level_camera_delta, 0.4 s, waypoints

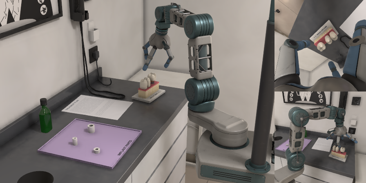R 90 639 1896, -12 97 23, -85 -22 48, 89, tips 0 -54 157, 124 0 138, 0 54 157, -124 0 138. Camera 837, 0 39 92, 100 1 0

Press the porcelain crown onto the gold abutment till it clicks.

R514489473505500503501t500500500i500500500m500501500r500500500
